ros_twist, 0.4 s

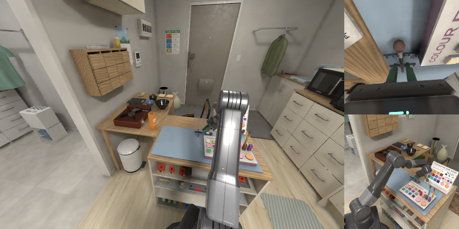R 631 263 47, -23 51 -83, -91 -41 0, 22. Base. Camera -95 53 639, 69 50 -52, 58 -81 0

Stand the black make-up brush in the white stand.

twist: {linear: {x: 0.001, y: -0.002, z: -0.033}, angular: {x: 0.01, y: 0.01, z: 0.00}}
gripper: {position: 0.022}
cmd_vel: {linear: {x: 0.000, y: 0.000}, angular: {z: 0.000}}
